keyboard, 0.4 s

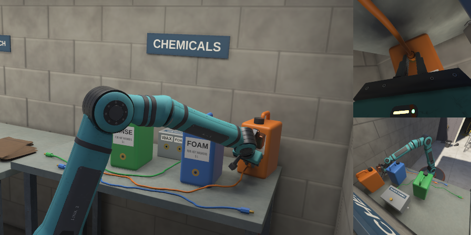R 342 453 1339, 33 63 70, -82 -17 54, 19. Camera 520, 1 20 98, 100 -6 0

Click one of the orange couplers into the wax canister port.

> d1 z21
